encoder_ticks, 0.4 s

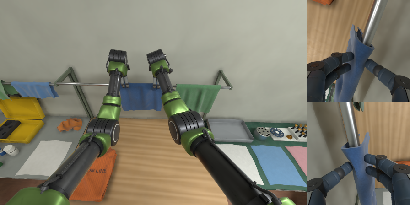R joints -21 67 48 -19 -70 -156, 829 21 1363, 14 0 -99, -99 7 -14, 19, tips 0 -18 144, 12 17 146, -12 18 146. L joints -2 58 67 -10 -77 -167, 827 219 1363, 14 0 -99, 96 23 13, 20, tips 0 19 145, 12 -16 145, -12 -21 147. Torso joints 841. Base. Head 3 42. Camera 122 6 1854, 74 4 -67, 5 -100 0
1810,2807,2593,1831,1252,279,19,0,-18,144,12,17,146,-12,18,146,2029,2706,2806,1937,1168,152,20,0,19,145,12,-16,145,-12,-21,147,841,0,0,2048,2081,2527

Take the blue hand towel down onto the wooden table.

1809,2808,2595,1831,1247,278,1,0,-11,142,12,13,145,-12,14,145,2029,2709,2806,1936,1164,153,2,0,11,142,12,-13,145,-12,-13,145,841,0,0,2048,2082,2528
